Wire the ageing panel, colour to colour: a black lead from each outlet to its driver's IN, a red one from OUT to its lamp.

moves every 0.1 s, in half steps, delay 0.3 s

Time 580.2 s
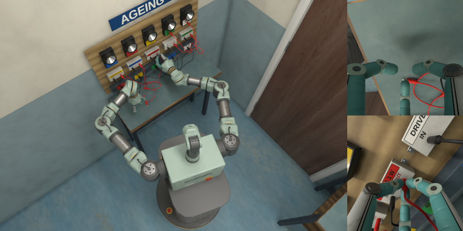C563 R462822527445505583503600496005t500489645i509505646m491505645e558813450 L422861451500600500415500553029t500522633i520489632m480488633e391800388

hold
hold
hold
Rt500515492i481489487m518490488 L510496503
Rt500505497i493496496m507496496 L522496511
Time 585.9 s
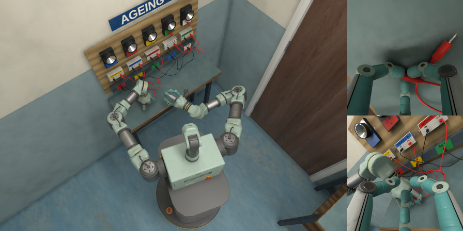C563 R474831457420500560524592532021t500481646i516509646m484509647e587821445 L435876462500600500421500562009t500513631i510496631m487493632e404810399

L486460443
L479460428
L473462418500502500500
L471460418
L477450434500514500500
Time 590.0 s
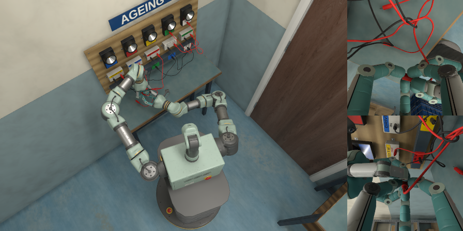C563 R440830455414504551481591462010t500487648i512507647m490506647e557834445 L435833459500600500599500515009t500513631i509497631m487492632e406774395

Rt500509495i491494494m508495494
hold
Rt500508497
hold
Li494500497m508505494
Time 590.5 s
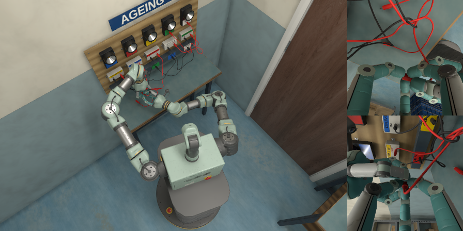C563 R440830455414504551481591462007t500488647i511507647m491505647e557834445 L435833459500600500599500515009t500513631i509497631m487493632e406774395

hold
Lt500497499i495500498m507504496
Lt500499499i498500499m503502498
Lt500501500i501500500m500499500
Lt500502500i502499500m499499500
Ri492492495 Lt500503500i503499500m498499500
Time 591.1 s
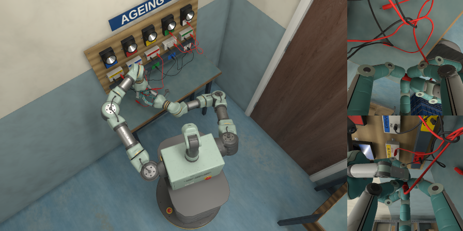C563 R440830455414504551481591462007t500488647i511507647m491505646e557834445 L435833459500600500599500515009t500513631i509496631m487492633e406774395

Lt500504500i503498500m497498500
Lt500509501i508495500m493497499
Lt500510502i507494501
Lt500509502m497499500
Lt500507502i503497501
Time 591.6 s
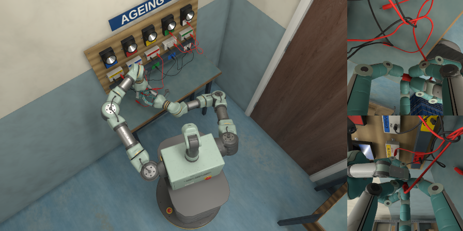C563 R440830455414504551481591462007t500488647i511507647m492505646e557834445 L435833459500600500599500515019t500518631i514494631m483490633e406774395

hold
Lt500498500m501500500
Lt500495499
L496496501
L491492503
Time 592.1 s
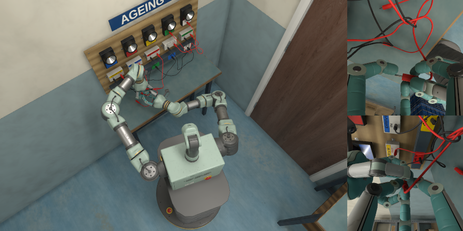C563 R440830455414504551481591462007t500488647i511507647m492505646e557834445 L435833459500600500599500515033t500527633i520489632m480489633e406774395

L488480505t500498500
L489466503t500499500
L497450491500496500500
L503444476500490500500
L506454456500468500500t500501500
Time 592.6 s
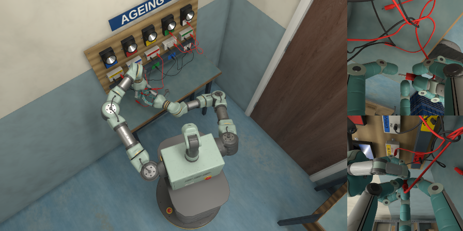C563 R440830455414504551481591462007t500488647i511506647m492505646e557834445 L433830460500600500599500515029t500522632i520489632m480489632e406772395

L502476440500442500500
L491500430500416500500
L481518427500398500500
L473528433500390500500e439538462
Ri491493495m506496497 L467530439501386498500e442542463
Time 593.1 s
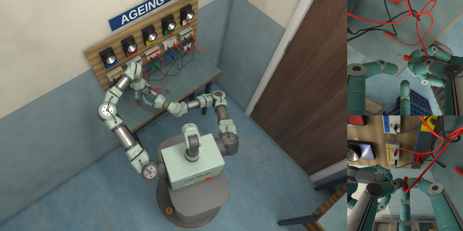C563 R440830455414503551481591462007t500488647i511507647m492505646e557834445 L433823452500600500591500542030t500523632i520489632m480489632e401768388

L461532452501386498500
L456536465500386500500
R503488505497502501500 L453544481498386499500
R503478516497506503500 L454552494498386499500
R505454537493512508500 L453556502500386500500
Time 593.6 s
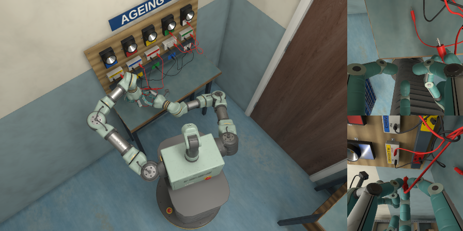C563 R439830455414504551481591462007t500488647i511507647m492505646e557834445 L425830440500600501531499595030t500523632i520489632m480489632e389776379

R507434557490520512500 L454558506500386500500
R507412571487526515500i491494495m508495495 L458560501500386500500
R506404581486528517500 L464560493500386500500
R498402579489528515500 L472558483500388500500
R492408577490528512500 L478556476500392500500
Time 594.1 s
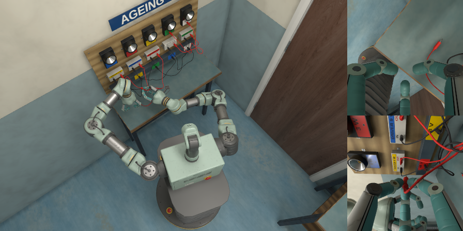C563 R440823462418502557474588460007t500488647i511507647m491505647e556832446 L416841440500600500457500590030t500523632i520489632m480489632e384784377

R484412570493526508500 L484546478500412500500
R479416567494526506500t500508496i490494494m509494495 L488532484499434502500
R476422564496522507500t500509495i489493493m510494494e437442499 L497516491499462502500
R474430561496520507500t500510495i488492493m511493494
R473446559496516505500 L503500497
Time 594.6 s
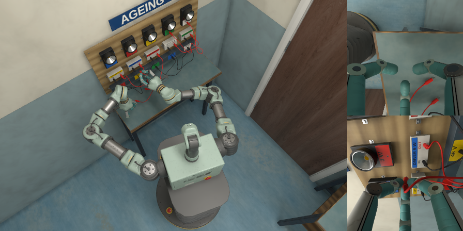C563 R438802481432500574457581461007t500488647i511507647m492505646e545821448 L410854436500600500405500531030t500523632i520489632m480489632e379796373

R472464554
R476480543500506500500
R482490530
R491496514
hold
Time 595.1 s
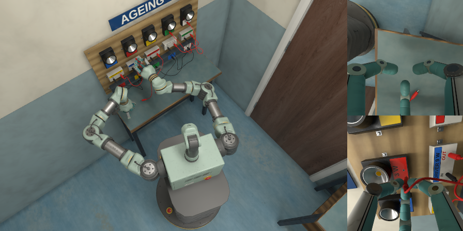C563 R432792493440500580451579463006t500489647i511507647m492505646e535813447 L410855436500600500403500524030t500523632i520489632m480489632e379797373

hold
hold
hold
hold
hold
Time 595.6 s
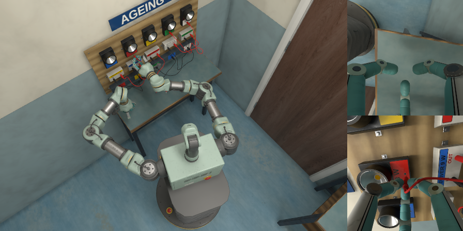C563 R430791496441500581451579464006t500489647i511507647m492505646e533811446 L410855436500600500403500524030t500523632i520489632m480489632e379797373

R505496497
hold
hold
hold
hold
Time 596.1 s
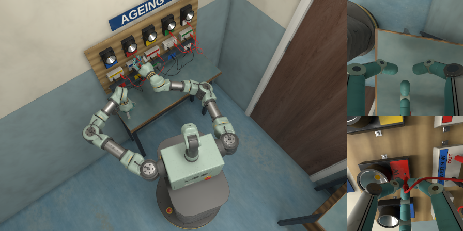C563 R431791496441500581451579464006t500489647i511507647m492505646e533811446 L410855436500600500403500524030t500523632i520489632m480489632e379797373

hold
hold
hold
hold
hold
